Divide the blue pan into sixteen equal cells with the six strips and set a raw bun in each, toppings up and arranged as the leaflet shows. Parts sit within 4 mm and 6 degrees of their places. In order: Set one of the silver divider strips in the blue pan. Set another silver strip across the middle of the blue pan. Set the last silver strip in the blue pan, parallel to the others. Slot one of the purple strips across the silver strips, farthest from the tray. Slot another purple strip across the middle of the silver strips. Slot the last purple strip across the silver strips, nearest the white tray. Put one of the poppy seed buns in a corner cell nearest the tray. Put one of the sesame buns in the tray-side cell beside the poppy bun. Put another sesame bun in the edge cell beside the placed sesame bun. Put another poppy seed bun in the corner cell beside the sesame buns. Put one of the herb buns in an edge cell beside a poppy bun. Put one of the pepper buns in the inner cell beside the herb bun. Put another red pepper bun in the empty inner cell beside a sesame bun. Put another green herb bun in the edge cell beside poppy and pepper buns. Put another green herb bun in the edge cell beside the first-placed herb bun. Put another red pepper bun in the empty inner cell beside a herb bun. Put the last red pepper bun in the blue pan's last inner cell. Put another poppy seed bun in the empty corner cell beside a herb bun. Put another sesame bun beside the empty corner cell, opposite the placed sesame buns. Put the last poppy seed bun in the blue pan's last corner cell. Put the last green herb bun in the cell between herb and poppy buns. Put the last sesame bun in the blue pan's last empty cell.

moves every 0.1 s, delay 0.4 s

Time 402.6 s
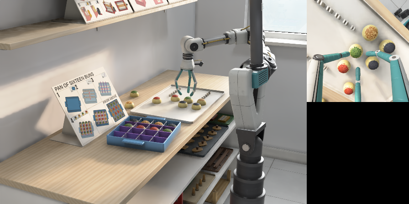C519 R546691839499600500467500405055t500466699i529517699m471517699e637606834

R500499498
hold
R500502498
R501505498
R501510498
R501514498e501514503
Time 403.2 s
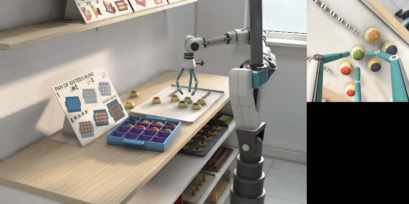C519 R547691841499600501467500406055t500466699i529517699m471517699e639607834

R501517498e501514503
R501517498t500502500i498499500m502499500e499514503
R500514499t500503499i495497499m504497499
R500510499t500501500i499499500m501499500
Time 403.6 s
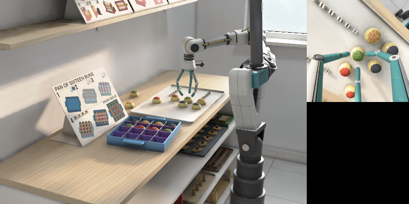C519 R547692841500600500467500406055t500466699i529517699m471517699e639607834

R500506499t500502500i497498500m503498500
Rt500500501i501501501m499501501
Rm499500501
Rt500501500i498499500m501499500
